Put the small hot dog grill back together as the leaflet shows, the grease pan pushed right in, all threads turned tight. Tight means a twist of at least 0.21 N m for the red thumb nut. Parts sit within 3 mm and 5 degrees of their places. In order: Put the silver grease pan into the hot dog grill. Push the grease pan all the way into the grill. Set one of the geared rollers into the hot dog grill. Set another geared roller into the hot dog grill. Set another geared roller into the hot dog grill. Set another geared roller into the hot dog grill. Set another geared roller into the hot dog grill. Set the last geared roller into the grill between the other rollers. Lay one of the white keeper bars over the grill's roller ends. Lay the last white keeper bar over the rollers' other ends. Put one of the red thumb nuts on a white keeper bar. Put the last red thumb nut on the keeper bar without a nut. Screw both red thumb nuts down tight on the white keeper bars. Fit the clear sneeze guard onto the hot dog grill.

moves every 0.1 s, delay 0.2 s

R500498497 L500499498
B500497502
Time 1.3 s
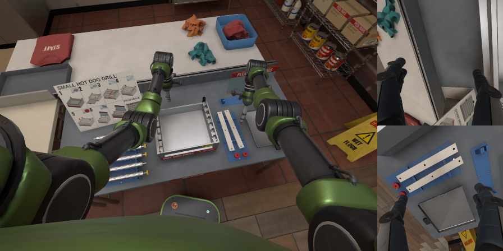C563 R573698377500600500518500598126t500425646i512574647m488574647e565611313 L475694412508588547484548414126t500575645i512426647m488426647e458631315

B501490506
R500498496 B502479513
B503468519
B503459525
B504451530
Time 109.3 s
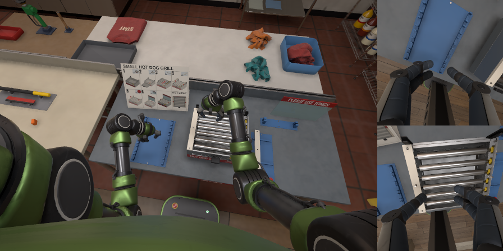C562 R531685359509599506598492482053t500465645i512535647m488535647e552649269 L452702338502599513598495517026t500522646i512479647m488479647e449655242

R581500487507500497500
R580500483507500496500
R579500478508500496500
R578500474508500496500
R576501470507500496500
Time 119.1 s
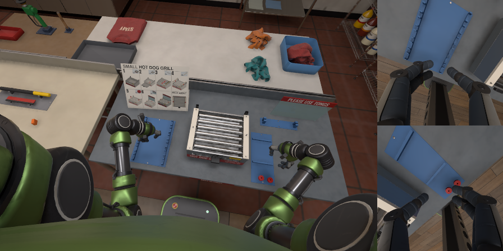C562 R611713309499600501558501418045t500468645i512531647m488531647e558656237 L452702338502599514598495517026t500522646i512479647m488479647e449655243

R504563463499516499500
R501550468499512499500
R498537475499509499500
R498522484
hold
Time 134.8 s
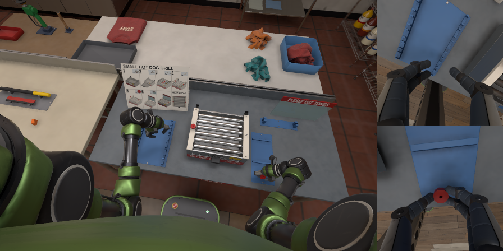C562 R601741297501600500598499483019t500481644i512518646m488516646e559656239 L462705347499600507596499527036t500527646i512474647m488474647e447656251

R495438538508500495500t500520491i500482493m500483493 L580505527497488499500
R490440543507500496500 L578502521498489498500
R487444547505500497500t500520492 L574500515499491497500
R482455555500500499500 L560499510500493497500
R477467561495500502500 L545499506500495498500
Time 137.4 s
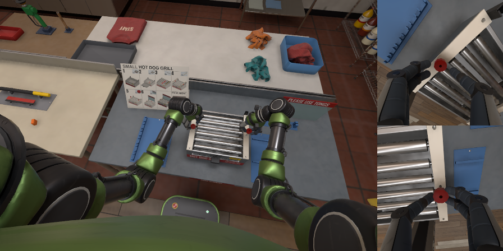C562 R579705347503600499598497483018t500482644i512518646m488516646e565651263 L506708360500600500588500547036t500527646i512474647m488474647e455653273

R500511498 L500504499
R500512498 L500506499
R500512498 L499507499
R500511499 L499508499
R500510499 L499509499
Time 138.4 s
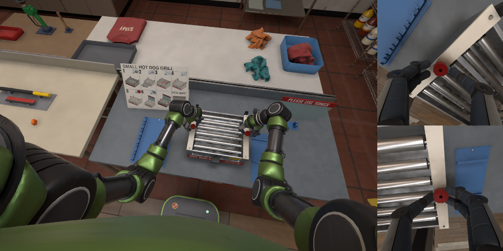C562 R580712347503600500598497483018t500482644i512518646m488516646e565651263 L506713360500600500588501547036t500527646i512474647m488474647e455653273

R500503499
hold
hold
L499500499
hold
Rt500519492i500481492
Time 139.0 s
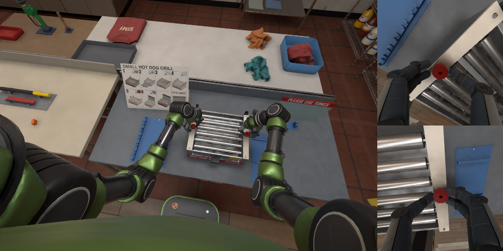C562 R580714347503600500598497483018t500482644i512518646m488516646e566651263 L506715360500600500588500547036t500527646i512474647m488474647e455653273

Rt500514495i500486495m500487496
Rt500505499i500495499m500496499
Rt500499500i500501500m500501500
Rt500498500i500502500m500502500
Rt500498500i500503500m500503500
Rt500497500i500504500m500504500
Rt500494500i500505500m500507500
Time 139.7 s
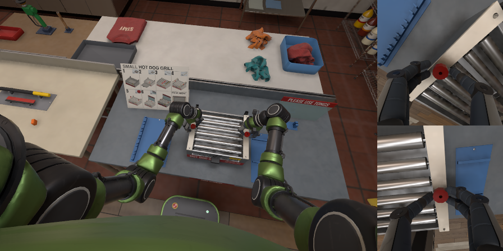C562 R580714347503600500598497483023t500479645i512520647m488518647e565651263 L506716360500600500588500547036t500527646i512474647m488474647e455653273

Rt500495500i500504500
Rt500497500
Rm500502500
Ri500501500
Rm500501500
hold
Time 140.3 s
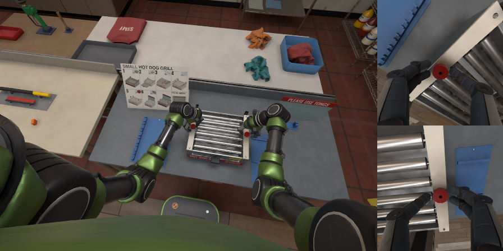C562 R580714347503600500598497483036t500473645i512526647m488526647e565651263 L506716360500600500588500547036t500527646i512474647m488474647e455653273

R500501500500500502500
R501502501500500503500
R502502501500500503500
hold
R500500499500500501500
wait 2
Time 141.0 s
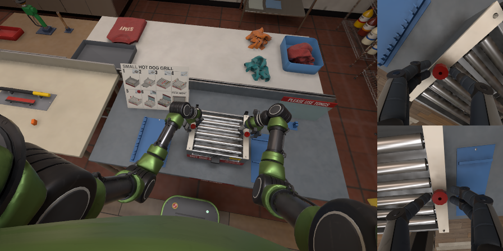C562 R580715348500600500598500483036t500473645i512526647m488526647e566650264 L506716360500600500588500547036t500527646i512474647m488474647e455653273

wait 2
R495499515 L512499490
R491500526 L522499484
R490499519 L519499490
R491499500 L507499505
R492499481 L494499518
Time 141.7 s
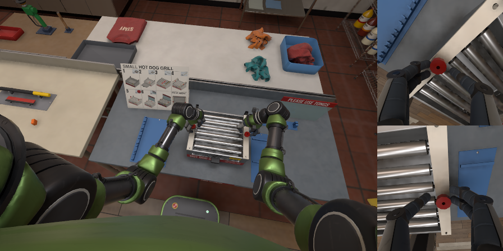C562 R579715352500600500598500483037t500473645i512526647m488527647e567649267 L510715358499600500588501547037t500527646i512473647m488474647e455653272

R492499471m500495499 L488499525i500505499
R492500466 L485499528i500509499
R495500468m500492499 L483499526i500509499
R509500480i500496499 L479498509i500507499m500505499
R524500497i500493499m500499500 L478499488i500501500m500507499
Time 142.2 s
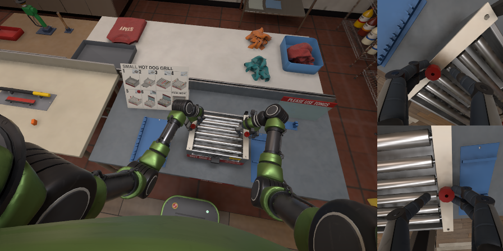C562 R576715346500600501598500483039t500473645i512531648m488527647e565651263 L508716364499600499588501547039t500527646i512473647m488468648e457652276

R528499516i500493498m500501500 L487500469i500498500m500507499
R520499528i500498499 L501500464m500502500
R499499533 L522499471
R484498533i500502501m500501500 L534500481t500496499m500499500
R479499515t500504500 L527500498t500495499
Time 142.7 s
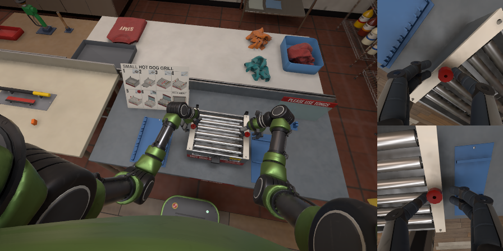C562 R583715347500600500599500483039t500469646i512525646m488525647e567650263 L504715359500600500588500547040t500532646i512475646m488475647e454654272

R482499495 L511499513
R488499479 L495499522
R490499470t500499500 L487498527t500501500
R491500466t500499500m500496499 L485499530i500506499
R495500468m500493499 L484499527i500508499
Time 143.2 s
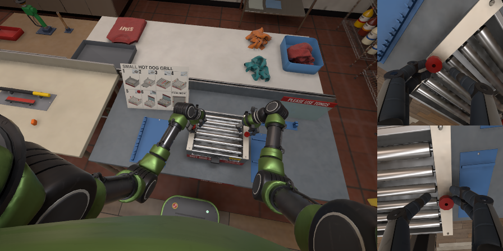C562 R577715350500600500598500483038t500473645i512526647m488531647e566649267 L510716359499600500588501547038t500527645i512468647m488474647e456653273

R509500480i500496499 L479498509
R524500497i500493498m500499500 L478499487i500501500m500507499
R527499516i500494499 L487499469t500499500i500499500m500507499
R519499528i500499500 L502499464m500502499
R499499533 L522499471
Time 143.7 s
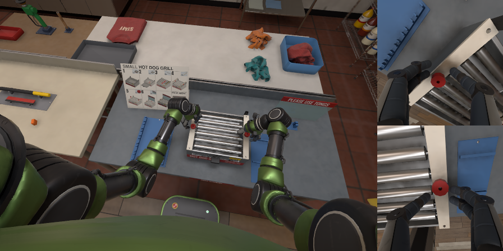C562 R580715343500600500598500483036t500473645i512526646m488525646e565652259 L503715364500600500588500547036t500528645i512475646m488474647e456652277

R484498533t500504499 L534501481m500499500
R479499516 L527500498t500495499
R482499495 L511499513t500499500
R488499479 L495499522
R490499470 L487498527
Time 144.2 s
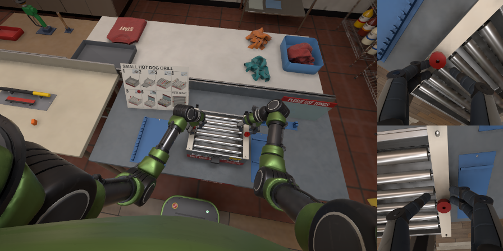C562 R579715353500600500598500483035t500473645i512526646m488526646e567648269 L511716356499600500588501547035t500527645i512474646m488475646e455654271

R491500466 L485499530i500506499
R495500468m500494499 L484499527i500508499
R509500480 L479498510
R523500497t500500501i500493499m500499500 L478498487i500501500m500507499
R527499516i500494499 L487499469i500499500m500506499
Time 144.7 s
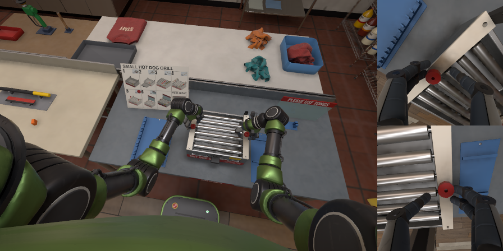C562 R576715344500600500598500483038t500473645i512531647m488526647e564652260 L507716366499600500588501547038t500527646i512475646m488469647e457652278

R519499527i500498500 L502500463m500502500
R500499533 L522499471m500499500
R484499533t500503499i500501500 L534501481m500499500
R479499516t500504499 L527500498t500495499
R482499496t500501499 L512499513
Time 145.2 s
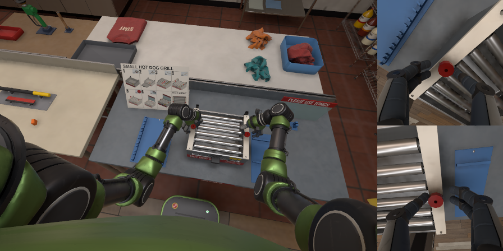C562 R583715350500600500599500483037t500471646i512525647m488526647e568649266 L506715357500600500588500547038t500530646i512474646m488474646e454654270

R488499479 L495499522t500499500
R491499470 L487498527i500502500
R491500465 L484499530i500506499
R495499468m500493499 L483499527i500508499
R509500480 L479499509
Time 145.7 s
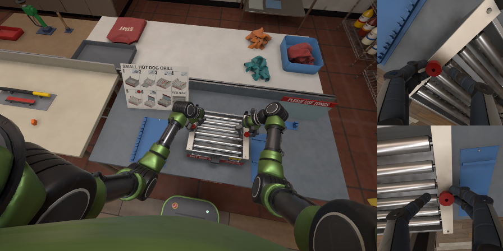C562 R577715348500600500598500483038t500473645i512527647m488531647e566650265 L509716362499600499588501547038t500527646i512469647m488473647e456653275

R523500497i500493499m500499500 L479498487i500501500m500507499
R527499516 L487499469
R519499527i500498500 L502499464i500499500m500502500
R500499533i500501500 L522499471
R484499533t500503500i500501500 L534501481m500499500
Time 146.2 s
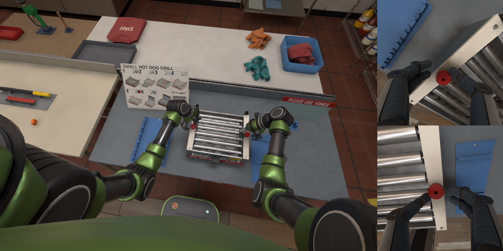C562 R582715345500600500598500483036t500472645i512525647m488525647e566651261 L503715361500600500588500547036t500528646i512475646m488475646e455653274

R479499516t500504500 L527500498t500495499
R481499496t500501500 L511499513t500499499
R488499479 L495499522
R491499470 L487498527
R491500465 L485499530
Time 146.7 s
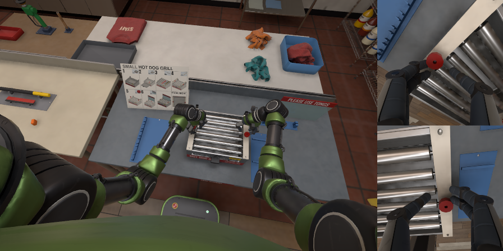C562 R578715352500600500598500483037t500473645i512526647m488528647e567648269 L511716357499600499588501547037t500527645i512470647m488474646e456654272

R495499468m500493498 L484499527i500508499
R509500480 L480499509t500500501m500504500
R524500497i500493499m500499500 L478498487i500501500m500507499
R527499516i500494499 L487499469m500507499
R521499526i500498500 L498499464m500502500
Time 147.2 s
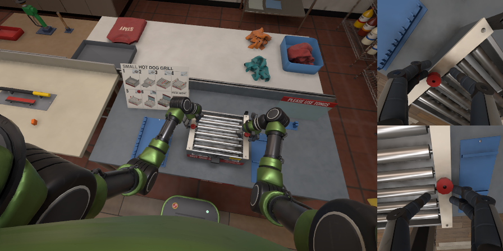C562 R578715342500600500598500483037t500473645i512528647m488525646e564652259 L505715366500600500588500547037t500527645i512475646m488471647e457652279

R512499523 L505499472i500499500
Ri500501500 L505501481t500496499m500499500
Rt500506499 Lt500493498
R501499501t500506499 L500500495t500492498
Rt500507499 Lt500492498
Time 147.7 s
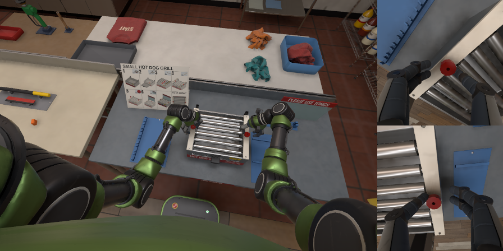C562 R584715349500600500599500483040t500469646i512526647m488526647e569649267 L504715356500600500588500547041t500532647i512474646m488475647e453654269

Rt500507499 Lt500492498
Rt500507499 Lt500492498
Rt500507499 Lt500492498
Rt500507499 Lt500491498
Lt500491499
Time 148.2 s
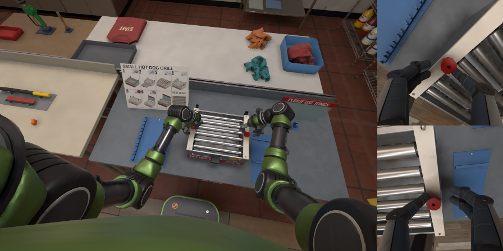C562 R584715350500600500598500483038t500471646i512526646m488526647e569649267 L505716355500600500588500547038t500530645i512474646m488474647e453654268

Rt500507498
Lt500491499
hold
hold
R488498508 L513499499t500492498
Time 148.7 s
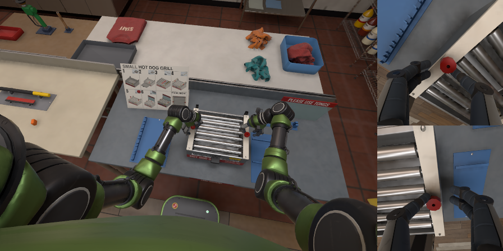C562 R584715350500600500598500482036t500472646i512526646m488526647e569649267 L505715355500600500589500546036t500528646i512474646m488474647e453654268

R477498514t500507498 L526499499
R475498508t500506499 L523499507t500493498
R480499493t500498501 L511499516t500502500
R488500478t500495501 L495500523t500506501
R491500470t500495501 L488499527
